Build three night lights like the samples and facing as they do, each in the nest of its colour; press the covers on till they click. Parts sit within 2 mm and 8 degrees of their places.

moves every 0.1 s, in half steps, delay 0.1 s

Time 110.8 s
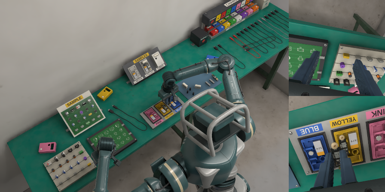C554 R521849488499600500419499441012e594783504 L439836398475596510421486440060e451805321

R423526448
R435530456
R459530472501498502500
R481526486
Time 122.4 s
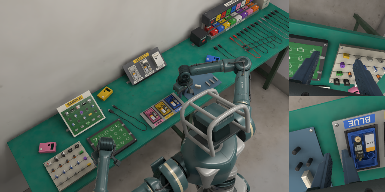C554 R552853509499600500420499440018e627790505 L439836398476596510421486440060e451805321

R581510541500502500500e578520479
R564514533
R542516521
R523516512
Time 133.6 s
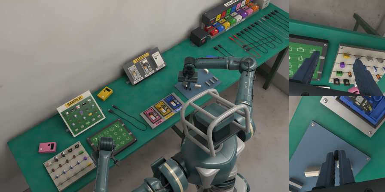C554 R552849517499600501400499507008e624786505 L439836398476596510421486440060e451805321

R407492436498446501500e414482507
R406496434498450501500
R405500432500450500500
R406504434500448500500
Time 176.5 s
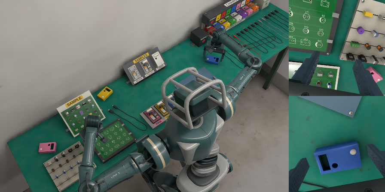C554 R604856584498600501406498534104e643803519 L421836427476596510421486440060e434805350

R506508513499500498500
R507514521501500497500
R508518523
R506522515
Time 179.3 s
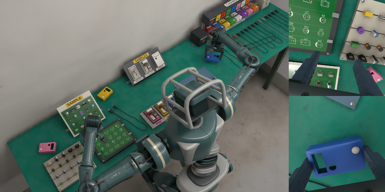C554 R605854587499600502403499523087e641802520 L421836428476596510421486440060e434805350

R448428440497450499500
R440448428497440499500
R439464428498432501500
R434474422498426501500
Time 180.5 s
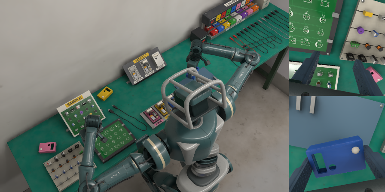C554 R561838535500600501467501406087e635794523 L421836427476596510421486440060e434805351

R425506412499422503500e439468531
R431510421499422503500
R436512427498424501500
R440514432498434501500
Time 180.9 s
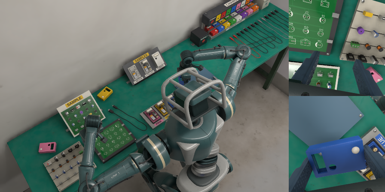C554 R547840518499600501521502402087e622788530 L421836427476596510421486440060e434805351

R443520433498444501500
R447530438501456502500e425482519
R451538443500464500500
R468536461498474501500
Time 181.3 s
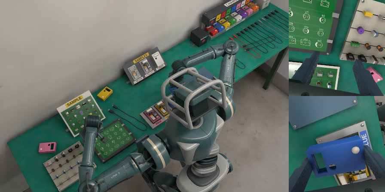C554 R536846505499600501553502415087e605784534 L421836427475596510421486440060e434805351

R483530481498480501500
R496518495
hold
hold
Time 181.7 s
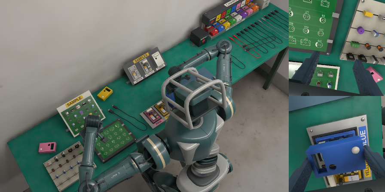C554 R534850502498600500560501420087e602786535 L421836427476596510421486440060e434805351

hold
R500506500
R500512500
R500520500
R500524500
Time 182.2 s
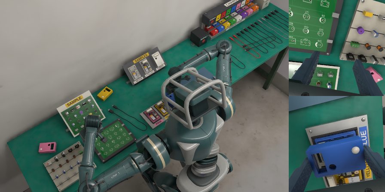C554 R534852502498600500560501420087e601787535 L421836427476596510421486440060e434805351

R502526499
R500526500502500499500
R500522500
R500518500
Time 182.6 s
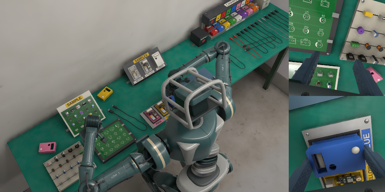C554 R534857502499600501560501420087e600789536 L421836427476596510421486440060e434805351

hold
hold
hold
R500502500
R500506500
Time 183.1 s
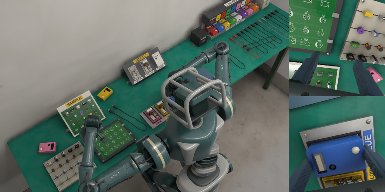C554 R534859502499600501560502420087e600790536 L421836427476596510421486440060e434805351

R500512500
R500512500
R500518500
R500522500e492506501
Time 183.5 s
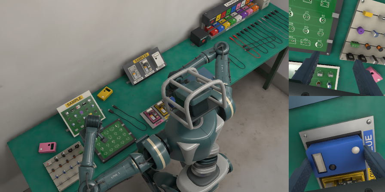C554 R534859502499600501560502420087e600790537 L421836427475596510421486440060e434805351

R500526500e494506502
R500528500e494506502
hold
hold
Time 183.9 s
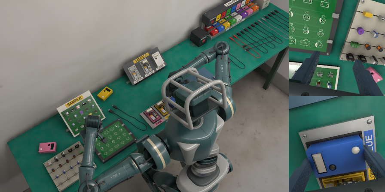C554 R534860502499600501560502420087e599789536 L421836427475596510421486440060e434805350

R500520500
R500512500
R500504500
R500496500
hold
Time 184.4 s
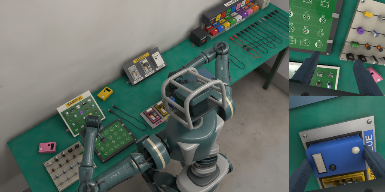C554 R534859502499600501560502420087e599789536 L421836427476596510421486440060e434805351

R500496500
hold
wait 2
R500500500500500500510
R500500500500500500509
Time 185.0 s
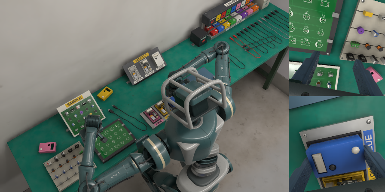C554 R534859502499600501560502420087e599789536 L421836428476596510421486440060e434805351

hold
hold
hold
hold
R500488500 L490502498499494498510
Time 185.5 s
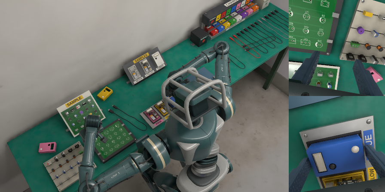C554 R534859502499600501560501420096e599789536 L421836427476596510421486440062e434805351

R501472502500502500500 L476504495498486496500
R508448508501508502500 L453508492499476494500
R519430518503516503500 L432512490501464491500
R542430541506526504500 L411514486499452487500
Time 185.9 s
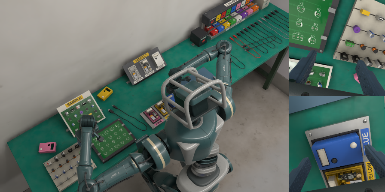C554 R536849504498600502556503417096e605786535 L412837426479598506432489428070e433805351

R565444565509534507500e608502468 L399516483498444486500
R582462580510540509500 L393516483499446487500
R588474582509540507500 L390518487500450489500
R587484580511538504500 L388524494502454490500
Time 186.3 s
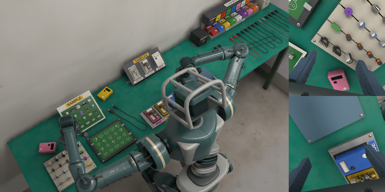C554 R551840519493599510531511406096e628790527 L390841423489599499463495407070e430802358

R581490576512536503500 L392528503504456489500
R580492574512538503500 L400534510503458492500
R577494572512538502500 L413538520504464494500e475484578
R574494570512536502500 L428540529502470495500e481486582
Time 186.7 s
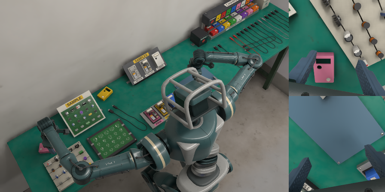C554 R570838536495598520502520402096e644800517 L368848425497600499494499400070e424798372

R566494563512532502500 L443538533503474497500
R549494548509524501500 L463532529503480497500
R531496530506516499500 L479522522502488499500
R515498515 L490512513
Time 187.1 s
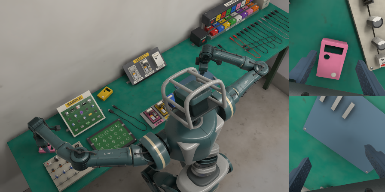C554 R579836545497597526486525404096e649805512 L361854430500600500507500400070e422799385

hold
R500500500500500500500
hold
hold
L494506501
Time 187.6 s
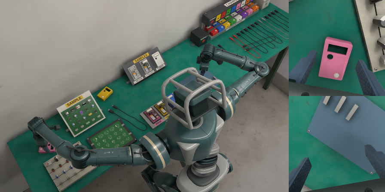C554 R579836545497597526486525404096e650806512 L361854431499600500506500400070e422799386

L487512499
L478520501
L476522500
L483526501
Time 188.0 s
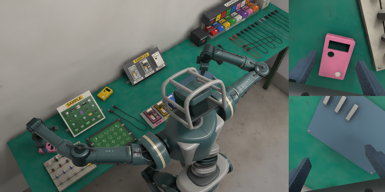C554 R579836545497597526486525404096e650806512 L357858431499600500506500400070e421801391

L494528501
L500524500
L499520498
hold
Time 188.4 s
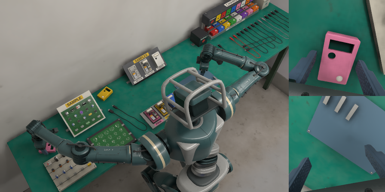C554 R579836545497597526486525404096e650806512 L356863431499600500506500400070e421803392

L500504500
hold
hold
L500500500501500497475
hold
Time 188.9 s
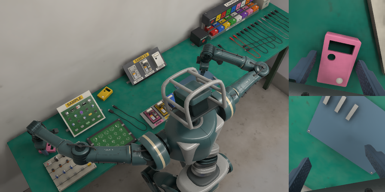C554 R579836545497597526486525404096e650806512 L356863431499600500506500400070e421803393

L500500500500500500500
hold
hold
hold
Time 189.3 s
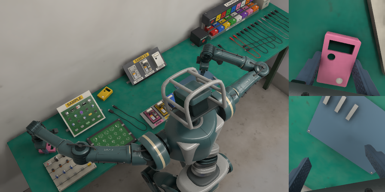C554 R579836545497597526486525404096e650806512 L356863431500600501506501400053e421803393

hold
L500500500500500500490
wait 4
L500486500
L500470500
L502444499
L506424498
L531414487
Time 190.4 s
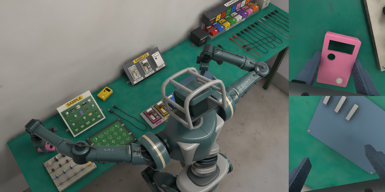C554 R579836545497597526486525404096e650806512 L357853430500600501506501400053e422799392

L560418476
L588430482
L608440499499496498500
L617454515499480498500
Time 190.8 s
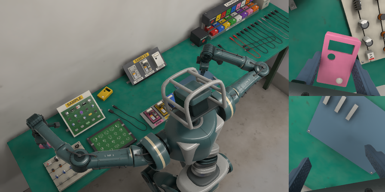C554 R579836545497597526486525404096e650806512 L370839427499600501507501400053e424795373

L617466524499458498500
L616478533501440497500e510498472
L621482537501428497500e506494484
L623484543499426498500e503490497
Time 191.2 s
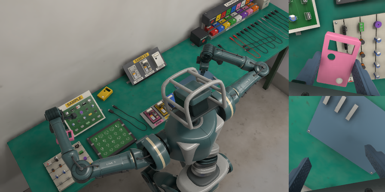C554 R579836545497597526486525404096e650806512 L394833432499600501538501407053e427795366

L624488545499430498500e499486509
L624494549501434497500
L623496552501438497500
L623498554499442498500
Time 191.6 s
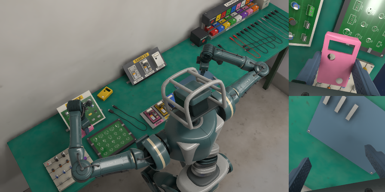C554 R579836545497597526486525404096e650806512 L422830443499600500580501441053e426792370

L623500554499446498500e494462553
L621502554501450497500e497458564
L621502554501450497500e502452575
L622504556499450498500e507448586
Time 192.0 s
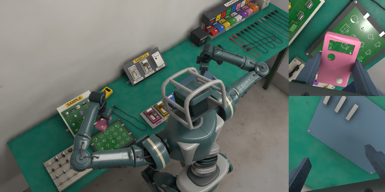C554 R579836545497597526486525404096e650806512 L447830454499600500596501474053e426783383

L622506556499448498500
L622512556501444497500
L621516554501442497500
L618520551499438498500e543450605
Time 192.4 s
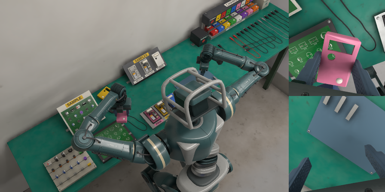C554 R579836545498597526486525404096e650806512 L468832464499600500600501507053e430773403

L615522550499438498500
L606530548501450497500
L600538544501466497500
L584550538501474497500
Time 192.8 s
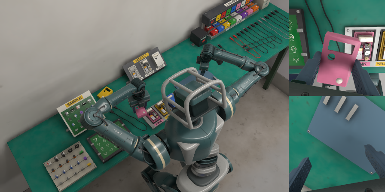C554 R579836545498597526486525404096e650806512 L493838475499600500589501546053e441766424

L570558531500474500500
L544554520500478500500
L519540509501486497500
L505522502501492497500
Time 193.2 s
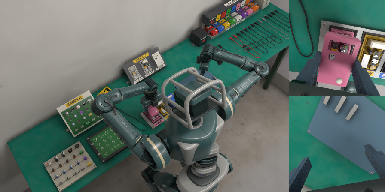C554 R579836545497597526486525404096e650806512 L502848479500600500581500558053e448768436

hold
hold
hold
L500508500
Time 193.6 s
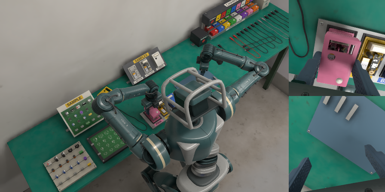C554 R579836545497597526486525404096e650806512 L503850479500600500580500560053e448768436

L500516500501500502500
L502526499
L503530501
L500526500501500502500
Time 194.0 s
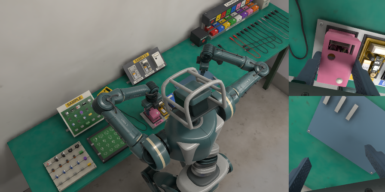C554 R579836545497597526486525404096e650806512 L503854479499600500580501560053e448770438

L500520500
L500514500e504498505
L500512500
hold
